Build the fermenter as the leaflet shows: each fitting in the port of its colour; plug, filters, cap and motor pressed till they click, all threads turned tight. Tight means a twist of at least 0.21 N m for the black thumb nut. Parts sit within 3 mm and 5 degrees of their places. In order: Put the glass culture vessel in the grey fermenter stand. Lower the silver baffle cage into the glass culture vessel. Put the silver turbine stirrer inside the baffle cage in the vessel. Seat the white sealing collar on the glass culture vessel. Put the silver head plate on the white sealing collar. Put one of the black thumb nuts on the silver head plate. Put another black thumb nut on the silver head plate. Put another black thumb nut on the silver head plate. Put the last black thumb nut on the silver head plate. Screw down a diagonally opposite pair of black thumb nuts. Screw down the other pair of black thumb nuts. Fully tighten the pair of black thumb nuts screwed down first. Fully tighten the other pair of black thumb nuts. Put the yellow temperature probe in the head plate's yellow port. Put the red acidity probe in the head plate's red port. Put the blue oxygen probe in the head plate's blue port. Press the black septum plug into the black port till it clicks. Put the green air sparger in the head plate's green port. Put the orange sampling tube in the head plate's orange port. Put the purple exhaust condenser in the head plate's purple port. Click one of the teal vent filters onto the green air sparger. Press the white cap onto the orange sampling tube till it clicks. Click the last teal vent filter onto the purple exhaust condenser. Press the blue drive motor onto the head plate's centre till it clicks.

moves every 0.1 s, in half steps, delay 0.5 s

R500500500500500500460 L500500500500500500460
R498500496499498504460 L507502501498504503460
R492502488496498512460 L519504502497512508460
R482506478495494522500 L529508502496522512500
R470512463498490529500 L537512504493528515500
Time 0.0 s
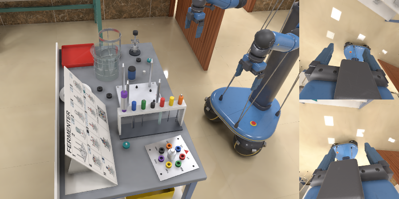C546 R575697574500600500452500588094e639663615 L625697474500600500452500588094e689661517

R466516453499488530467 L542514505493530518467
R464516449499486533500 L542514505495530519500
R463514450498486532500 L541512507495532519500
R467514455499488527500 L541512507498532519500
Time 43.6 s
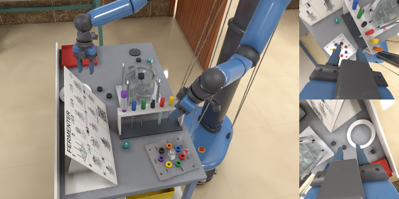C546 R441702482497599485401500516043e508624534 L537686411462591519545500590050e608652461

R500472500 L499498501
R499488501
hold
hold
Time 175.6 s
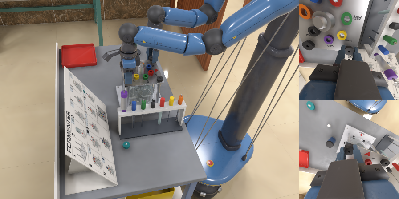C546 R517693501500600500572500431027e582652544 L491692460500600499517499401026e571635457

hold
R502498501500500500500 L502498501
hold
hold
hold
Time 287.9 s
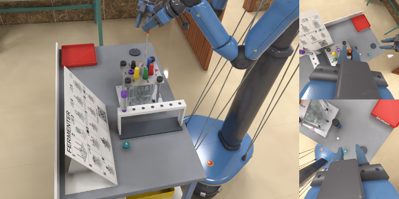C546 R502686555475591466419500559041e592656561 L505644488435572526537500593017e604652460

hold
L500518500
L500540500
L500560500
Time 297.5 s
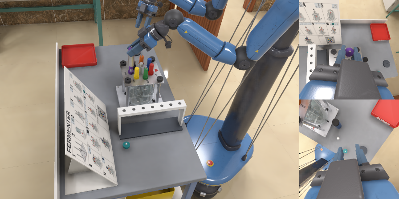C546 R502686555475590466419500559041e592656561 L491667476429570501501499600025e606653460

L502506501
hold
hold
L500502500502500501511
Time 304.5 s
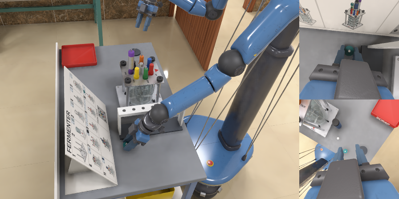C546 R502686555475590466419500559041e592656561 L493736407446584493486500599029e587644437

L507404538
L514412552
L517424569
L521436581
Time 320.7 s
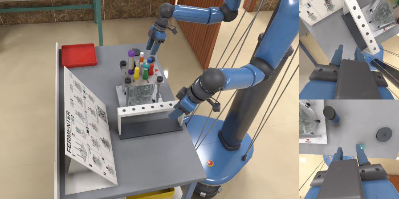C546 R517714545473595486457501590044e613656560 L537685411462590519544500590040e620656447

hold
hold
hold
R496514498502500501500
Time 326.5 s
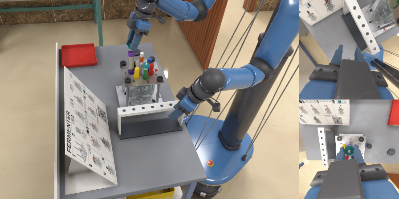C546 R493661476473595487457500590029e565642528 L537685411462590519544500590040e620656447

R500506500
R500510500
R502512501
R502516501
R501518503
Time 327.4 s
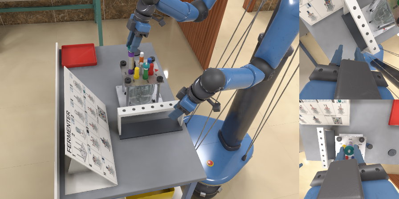C546 R493662476472595487457500590029e565642529 L537685411462590519544500590040e620655447

R499522502
hold
hold
R500516500503500497511
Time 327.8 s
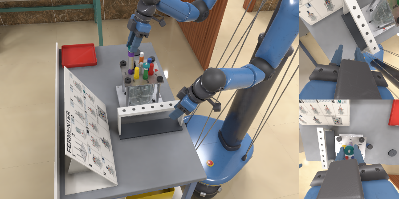C546 R493662476471595487457500590029e566642529 L538685411462590519544500590040e620655447

R500510500
R499508502
hold
hold
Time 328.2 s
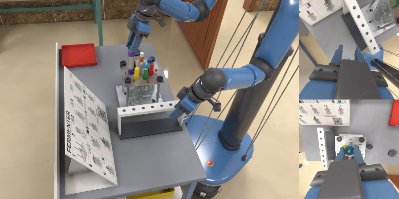C546 R493662476471595486457500590029e566642529 L538685411462590519544500590040e620656447

hold
hold
hold
hold
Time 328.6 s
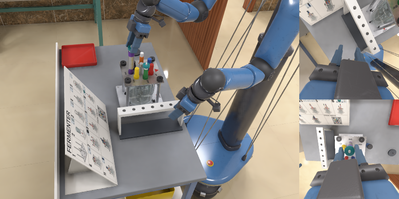C546 R493663476472595488457499590041e566642528 L537685411462590519544500590040e620656447

hold
R506478505500500500516
R511458514
R510462535500498500500
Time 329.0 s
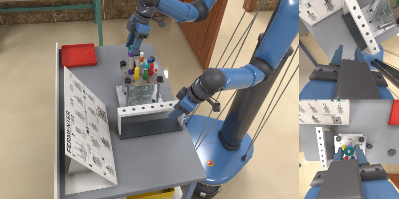C546 R493663477472595488457499590040e565642529 L537685411462590519544500590040e620656447

R506480560500496500500
R502510578499494502500
R502538584497492501500
R503562576498494499500
R503578563500494500500
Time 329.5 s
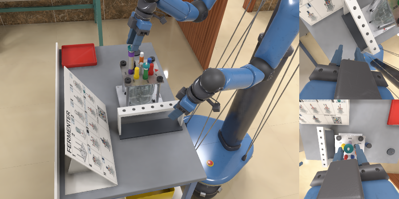C546 R494658479472595487457499590040e565642529 L537685411462590519544500590040e620656447

R502586554501494503500
R503588552499494502500
R504588550499494502500
R503590547499494502500
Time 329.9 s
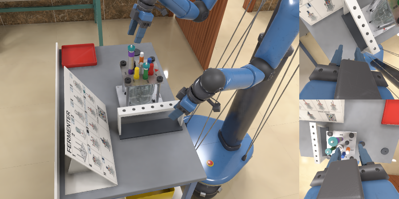C546 R495662496472595485453500588056e571648541 L537685411462590519544500590040e620656447

R503594543499494502500
R502594536499492502500
R502588525499494502500
R501578513499496502500
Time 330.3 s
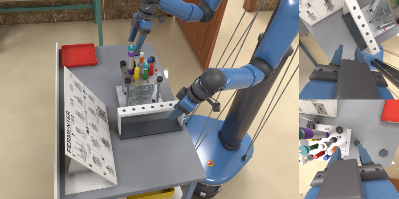C546 R496681508473595483448500586056e582653549 L537685411462590519544500590040e620656447

R501560507499496502500
R500540504
R501520503
hold
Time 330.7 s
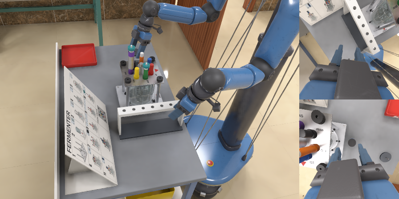C546 R496699516473594481444500583056e587655553 L537685411462590519544500590040e620656447

hold
hold
R494516495500498500500
R486532492
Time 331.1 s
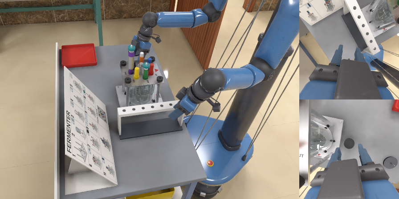C546 R496713518472594480442500581056e588655554 L537685411462590519544500590040e620656447

R484540491
R487542490
R491532491
R495522496
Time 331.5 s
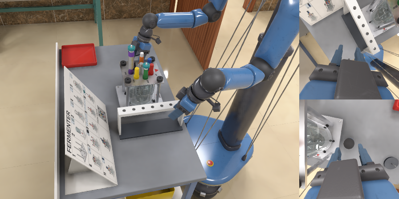C546 R496716518472594480442500581056e588655554 L537685411462590519544500590040e620656447

R498510499
hold
hold
R500500500500500500460
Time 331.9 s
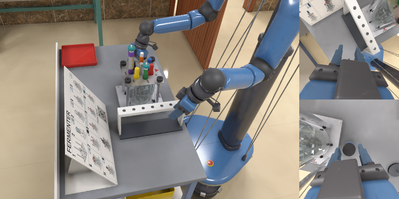C546 R493724516472594480441500581056e584654553 L537685411462590519544500590040e620656447

R500500500500500500460
R500500500500500500460
R500498500500500500460
R500500500500500500460
hold
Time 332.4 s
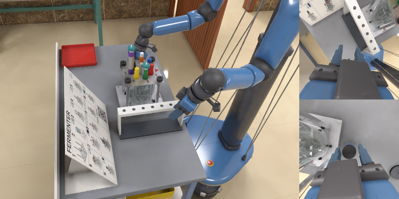C546 R492725515472594480441500581056e583654552 L537685411462590519544500590040e620656447

hold
hold
hold
hold
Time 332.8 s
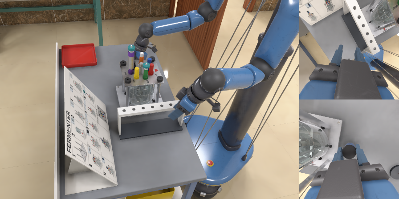C546 R492726515472594480441500581042e583654552 L537685411462590519544500590040e620656447

R500474500
R500446500
R500420496
R503402493
R505394489
R504396486
R504398482
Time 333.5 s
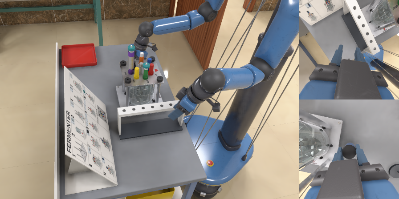C546 R492720515472594480441500581042e584654552 L537685411462590519544500590040e620656447

R505398478
R507398475
R509398469
R510400463
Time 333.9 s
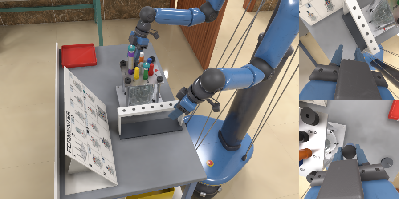C546 R493702514472594480441500581042e585654552 L537685411462590519544500590040e620656447

R512404457
R517418448
R520436435
R525462419
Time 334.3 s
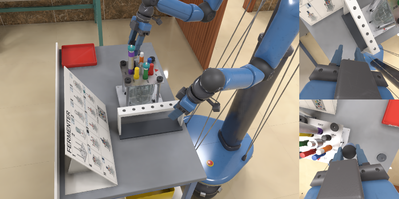C546 R495680509472594480441500581042e581653550 L537685411462590519544500590040e620656447

R528486414
R525510424500498500500
R519524443
R512532468
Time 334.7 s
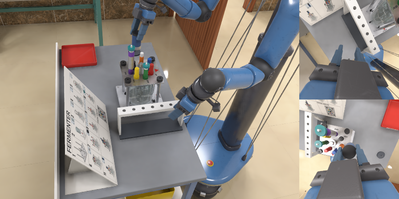C546 R498661499472594480441500581042e574650543 L537685411462590519544500590040e620656447

R505530489
R503516499
R501502503
hold
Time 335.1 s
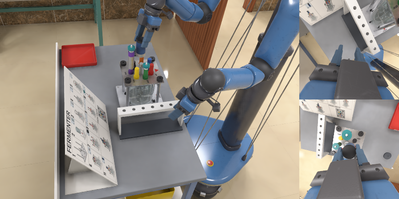C546 R503661481472594480441500581042e572648535 L537685411462590519544500590040e620656447

hold
hold
hold
R502496501
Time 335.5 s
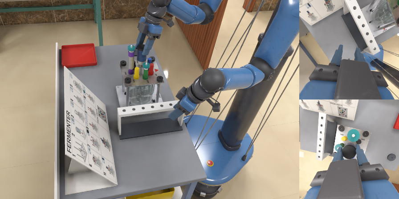C546 R504666479473594480441500581042e575648535 L537685411462590519544500590040e620656447

hold
hold
R503506499499500502500
R503514499
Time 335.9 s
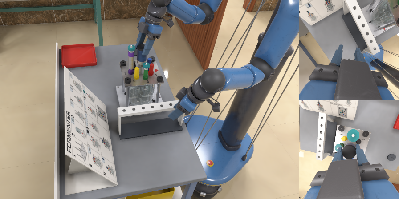C546 R504666479473594480441500581042e575648535 L537685411462590519544500590040e620656447

R504514502
R502510501
hold
R502500501
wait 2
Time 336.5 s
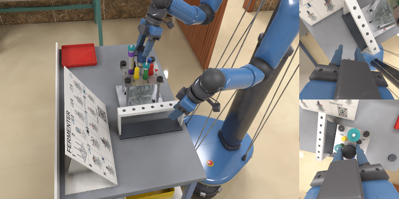C546 R504668478472594480441500581042e576649536 L537685411462590519544500590040e620656447

hold
R502502501
R502508501
R502512501
R503510499498500499500
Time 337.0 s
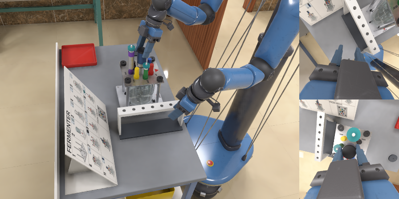C546 R504670479472594480441500581042e576649536 L537685411462590519544500590040e620656447

R503514499
R501516498
R501518498
R501520498
R500522500
